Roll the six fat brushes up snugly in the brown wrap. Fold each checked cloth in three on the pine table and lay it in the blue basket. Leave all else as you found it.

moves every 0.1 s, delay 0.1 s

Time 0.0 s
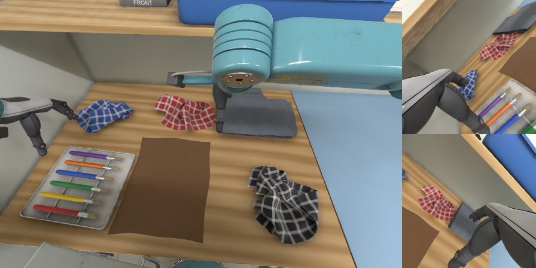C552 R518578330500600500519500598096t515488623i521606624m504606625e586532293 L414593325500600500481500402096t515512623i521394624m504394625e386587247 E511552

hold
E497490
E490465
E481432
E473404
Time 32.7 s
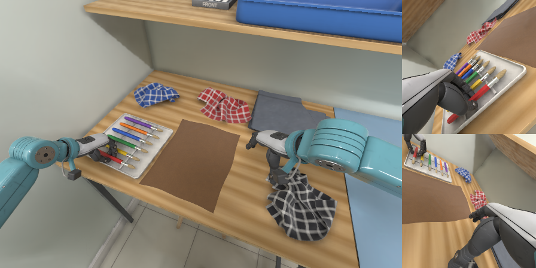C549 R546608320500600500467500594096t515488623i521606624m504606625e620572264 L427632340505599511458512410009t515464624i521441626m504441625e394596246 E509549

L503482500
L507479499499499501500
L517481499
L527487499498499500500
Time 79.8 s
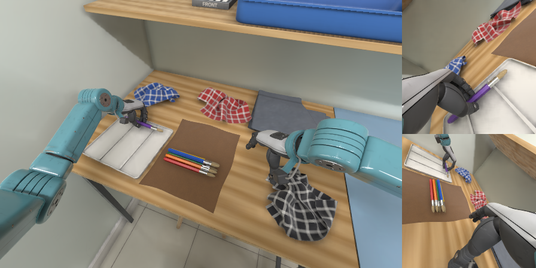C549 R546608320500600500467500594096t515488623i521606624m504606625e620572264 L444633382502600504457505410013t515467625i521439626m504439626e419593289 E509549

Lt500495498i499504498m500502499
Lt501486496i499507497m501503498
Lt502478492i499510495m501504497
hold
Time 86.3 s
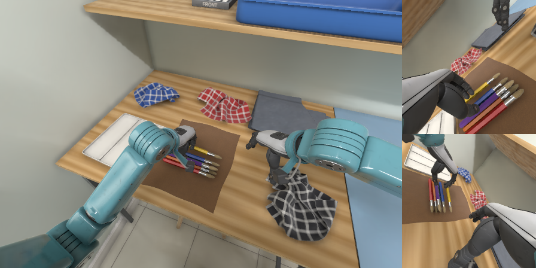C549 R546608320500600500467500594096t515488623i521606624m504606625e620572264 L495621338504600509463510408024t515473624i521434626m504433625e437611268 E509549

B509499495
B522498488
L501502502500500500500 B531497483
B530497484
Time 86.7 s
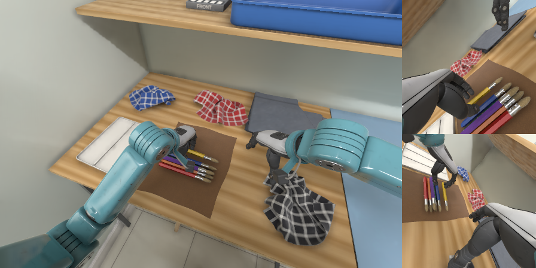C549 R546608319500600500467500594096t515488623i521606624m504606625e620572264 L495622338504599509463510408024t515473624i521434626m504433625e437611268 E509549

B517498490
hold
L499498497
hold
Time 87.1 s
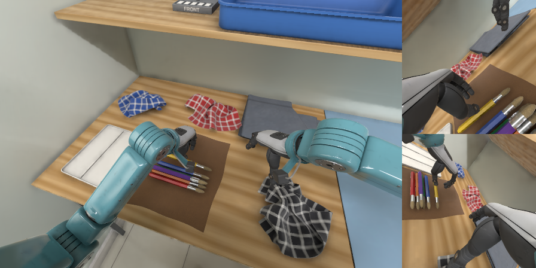C549 R546608320500600500467499594096t515488623i521606624m504606625e620572265 L495621338504599510463510408024t515473624i521434626m504433625e437611269 E509549

hold
hold
hold
R498500498500499500500t500504501i500497501m500496500 L498500498500502500500t500503500i500497500m500497500
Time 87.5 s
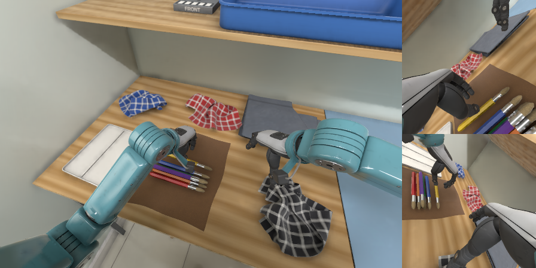C549 R546608320500600500467500594096t515488623i521606624m504606625e620572264 L495622338504599509462510408024t515473624i521434626m504433625e437611268 E509549

R495501496500497500500t500509501i500491501m500490500 L496500497500504500500
R491502493500495500500t500510501i500489501m500488500 L493500495500507501500
R488503491500494500500t500513500i500488500m500488500 L490500493499510501500
R485503489500492500500t500512500i500489500m500488500 L487499490499512501500
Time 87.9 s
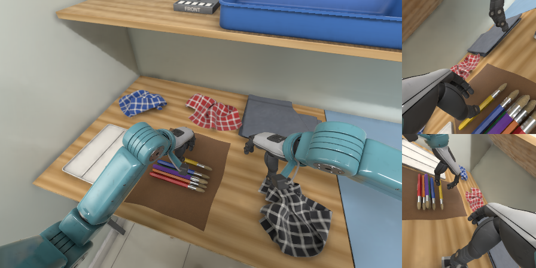C549 R542609316500600500460500592075t515502624i521592626m504592625e619573265 L491621335504600508452509413030t515475624i521431626m504431625e432610268 E509549

R483503487500491500500t500512500i500489500m500488500 L486499489499514501500
R482503486500491500500t500513500i500489500m500488500 L486499489499515501500
R482504486500491500500t500512500i500489500m500488500 L485500490499514501500
R483504486500491500500t500510500i500488500m500488500 L485500489499514501500
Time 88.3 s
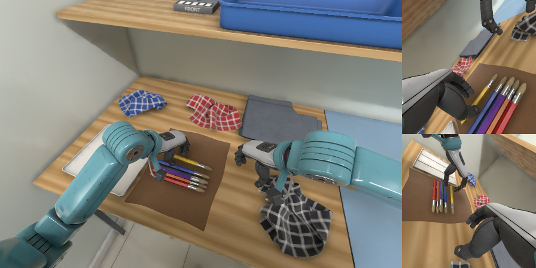C549 R536610311500600501449499586049t515515624i521579626m504579625e616575266 L486621331504600507436508423030t515475624i521431626m504431625e421608266 E509549

R483503487500491500500t500509500i500493500m500495500 L486500489499514501500
R483503487500490500500t500502500i500494500m500495500 L486499489499514501500
R482503487499490500500t500503500m500497500 L486499489499515501500
R482503486499491500500m500499500 L486500489499515501500
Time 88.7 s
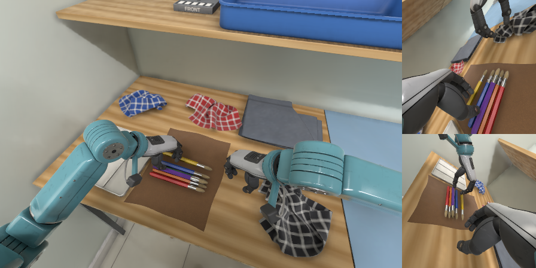C549 R527612305500600500436500577033t515522625i521570626m504570625e613577268 L479621325503600505419506441030t515475624i521431626m504431625e411604265 E509549

R483503486500491500500t501511498i500492498m500496499 L486500490499514501500
R483504487500491500500t500501500i500498500m500499500 L486500490499514501500
R483504487500491500500t499500500i500501500 L485500489499514501500
R482503487500491500500t499497501 L485500489499514501500
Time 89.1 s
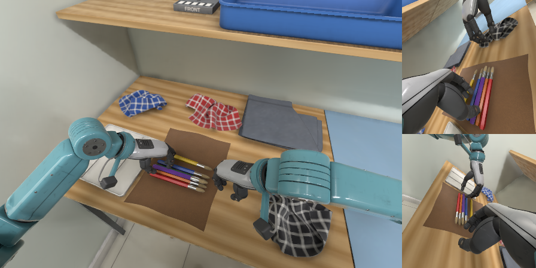C549 R521613300500600500428500569027t515526624i521567625m504569625e609579270 L474621321503600503410504457030t515475624i521431626m504431625e403599264 E509549

R482503487500491500500 L486499489499514501500
R483504487500491500500 L486499489499514501500
R483504487500491500500 L486500489499514501500
R484506489500492500500e490502506 L486500489499514501500
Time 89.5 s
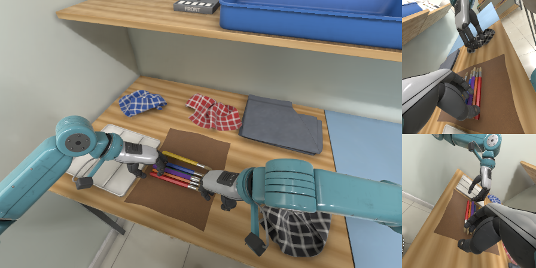C549 R512615293500600500418500557030t515524625i521569625m504569625e604581273 L467620316502600502402503479030t515475624i521431626m504431625e396594263 E509549

R485509491500493500500 L486500490499515501500
R486511493500495501500 L486500489499515502500
R487512495499497501500 L486500489499514502500
R488515498499498500500 L487504488499512501500
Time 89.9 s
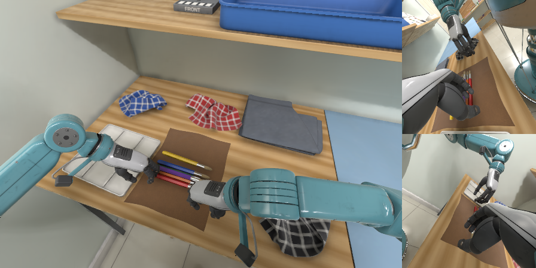C549 R506620291500600500414500552030t515524625i521569625m504569625e600584274 L461620311500600501400500500030t515475624i521431626m504431625e392590262 E509549

R488518500 L488509488499510501500
R489518500 L491514489500507501500e496501489
R491516500 L493517489500504500500
R493512500 L496516491
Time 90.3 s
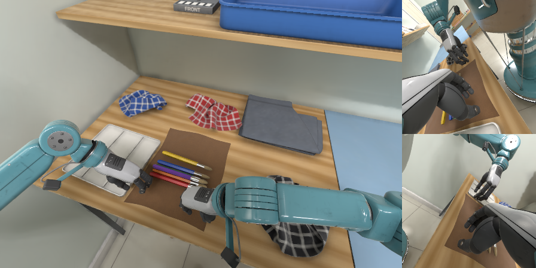C549 R502626291500600499414500551030t515524625i521569625m504569625e595588273 L457626307500600500400500509030t515475624i521431626m504431625e390589258 E509549

R496508500 L498512494
R498505500 L499506497
hold
hold
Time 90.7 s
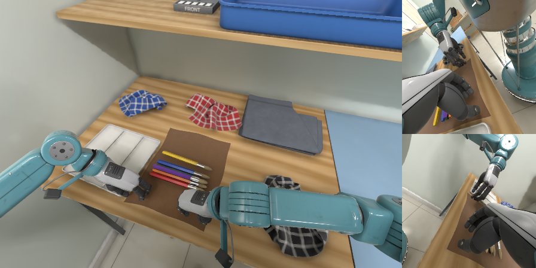C549 R501629291500600500414500551030t515524625i521569625m504569625e594589273 L457629305500600500400500509030t515475624i521431626m504431625e389589256 E509549

hold
R500504500 L500504500
R500509499501500500500 L500509500
R500511499 L500511500500500501500
R500510499 L500510500
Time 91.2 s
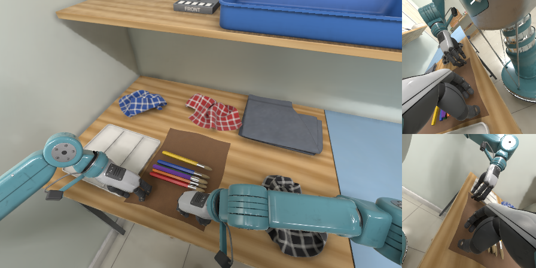C549 R501632291500600501414500551030t515524625i521569625m504569625e594590272 L457632305499600500400499509030t515475624i521431626m504431625e390590255 E509549

R500507499 L501506500
hold
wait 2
R500500500 L500501500
R500502500 L500502500
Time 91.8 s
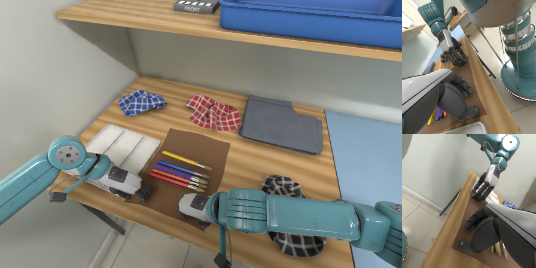C549 R501633290500600500414500551030t515524625i521569625m504569625e594591271 L457633305499600500400499509030t515475624i521431626m504431625e390591255 E509549

R500503500 L500502500
R500503500 L500502500
R500503500 L500503500
R500503500 L500503500
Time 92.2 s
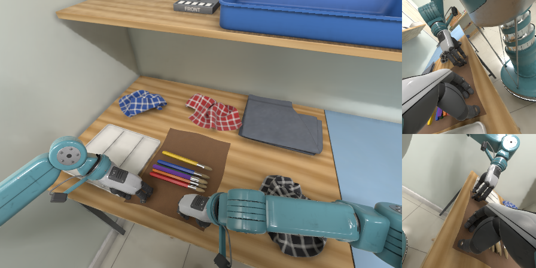C549 R501635290500600501414500551030t515525625i521569625m504569625e594591270 L457634305499600500400499509030t515475624i521431626m504431625e390591255 E509549

L500502500
R500502500
L499502500i500499500
Rt501500500
hold
Rt501503500i500499500m500499500 L500502500t501497500i500501500m500501500
R499502501t501509498i500496499m500498499 L501502500t501490498i500506499m500503499
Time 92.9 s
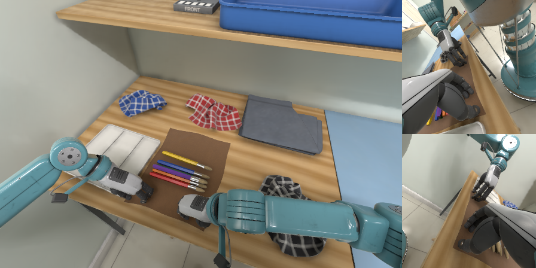C549 R501635290500600500414500551029t515525625i521569625m504569625e594592271 L457635305500600500400500509029t515475624i521432625m504431625e390591255 E509549

Rt502518495i500490497m500495498 Lt502480495i499512497m500506498
R498503502t503526491i499484495m500491497 L501502500t503472490i499518494m500510497
Rt503528488i499481494m500490497 L501502500t503473488i499519493m501511496
R498501501i499486495m500491497 L502502499t502484493m501508498
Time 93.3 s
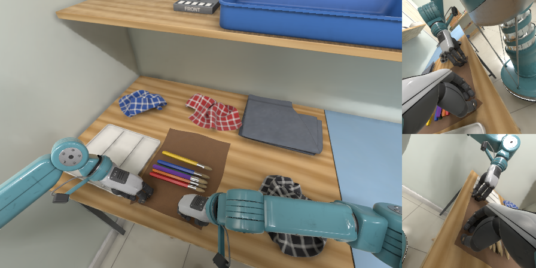C549 R500635291500600500414500551000t517545619i520557622m504562623e594592271 L458635305500600500400500509000t517453618i520444622m504439623e391592255 E509549

Rt501509496i500492497m500496499 Li500511496m500505499
R498500501t499483507i501505503m500504504 L502502500t502492497i500510497
R498500501t500491505i501503502m500505503 L502502500t502490496i499512496m500503500
R498501501t499488505i500506503m500503503 Lt502492497i499511497
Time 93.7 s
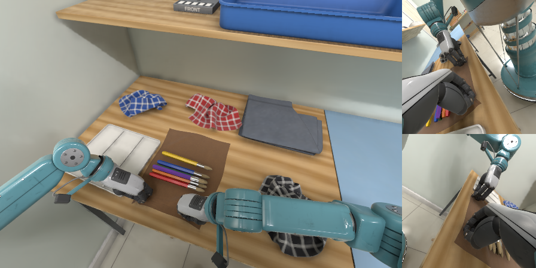C549 R499635291500600501414500551004t516540622i521557624m504560624e593592271 L458635305499600500400499509000t515451618i521445623m504445622e391592255 E509549

R498502501t499496502i500501502m500498501 L502502500t503489496i499512496m500503500
R499503501t500505499i500499500m500499500 Lt503490496i500511496
R499504501t502519493i500490496m500495498 L502503500t503486494i499513495m500504499
R499503502t504530486i499483492m500491496 L502503499t503487494
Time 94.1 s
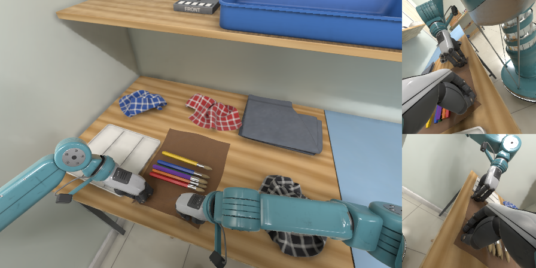C549 R499635292500600501414499551002t515540623i521556624m504558624e592592271 L459635305499600500400499509000t515452619i521446623m504446622e392592256 E509549

R499502501t504526486i499484492m500491496 L502502499t504480490i498517493m500506498
R499502501t505523487i499484492 L502502500t505479488i499518491m500506497
R500500500t501490505i501505503m500503503 L500500500t505479488i497518491m501507497
Rt501493505i501502503m500500503 Li496513493m501508497
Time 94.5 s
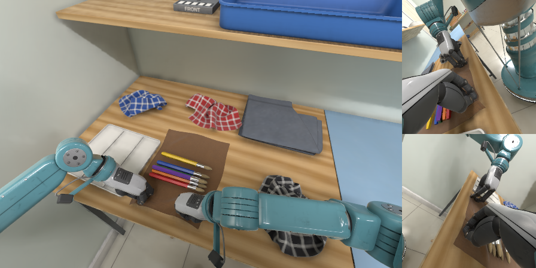C549 R498635292500600500414500551000t514549620i520555623m504554622e592592271 L460635305499600500400499509000t514447618i523452622m503447623e392592256 E509549

Rt501496504i501500502 Li498514493
Rt501502501i500497501m500496501 Lt505482490
Rt501504500i500496500m500495500
Rt501503500i500496500m500497500 Lt506481489i499515492
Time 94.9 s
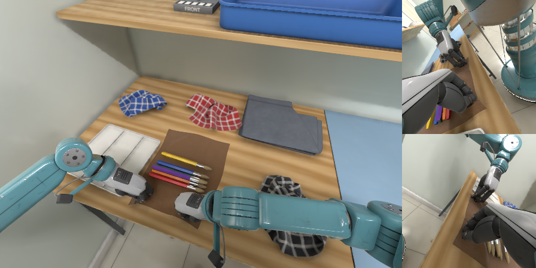C549 R498635292500600501414499551000t514544625i521554626m504553626e592592272 L459635305499600500400499509000t513448618i520452622m503447623e392592255 E509549

Rt501491499i500504499m500507499 Lt507480489m502509496
R501502500t501485498i500515500m500510498 Lt502509506i501497503m501502502
R500502501t502480497i500520499m501516499
R499500501t501470496i500526497m501516500 Lt501508505i499500502m500503501
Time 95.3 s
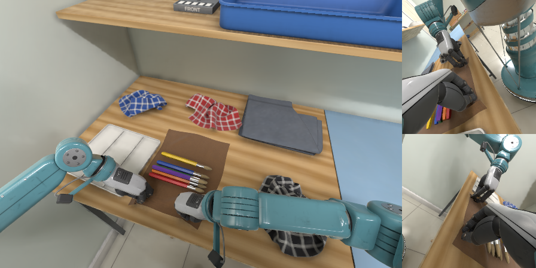C549 R498635292500600501414500551009t515536624i521560625m504559624e592592272 L459635305499600500400499509000t513449621i522450624m504447625e392592256 E509549

R498499501t500480499i500524496m500516501 Lt502504503i499504500m500505500
R498498501t499491502i500513499m500510501 Lt502503502m500504499
R498497502t499502502i500499502 Lt503492496i498511495m501507496
R498497502t499504502i500493503 Lt505479489i497520491m501511494
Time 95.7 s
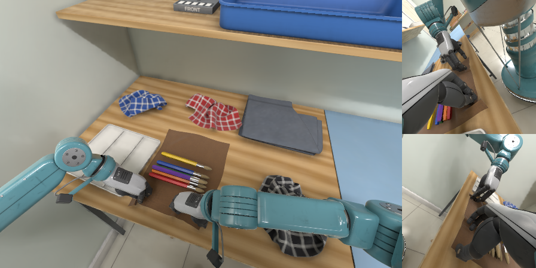C549 R497634292500600501414500551051t515514624i521584623m504577625e591592272 L459635305500600500400499509000t513449622i522450625m504449626e392592256 E509549

R498497501i500493502 Lt507471483i496524487m502514492
R498497501 Lt507472483
R498498501499500500500 Lt507472484
R498499502i500499500
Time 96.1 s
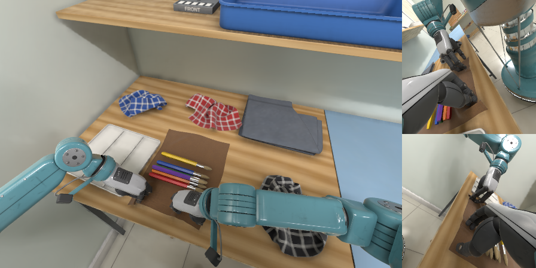C549 R497633293500600500414500551045t515517624i521578625m504577625e590591273 L459635305499600500400499509000t512447621i521454624m502450625e392592256 E509549

hold
R499499501
hold
R499500500 Lt507475485
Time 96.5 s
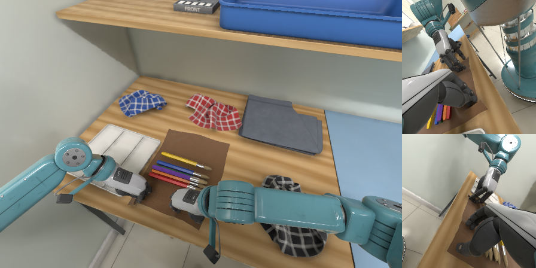C549 R496633293500600500414500551045t515517625i521577625m504577625e589591274 L459635305499600500400499509000t513445621i521454624m502451625e392592255 E509549

hold
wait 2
R500503500
R500505500501499500500
R500504500
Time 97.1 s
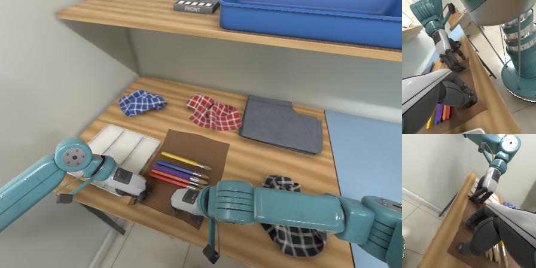C549 R496634293500600500414500551045t515517625i521577625m504577625e589591273 L459635305499600500400499509000t513445621i521454624m502451625e392592255 E509549

hold
hold
Lm503511494
hold
hold
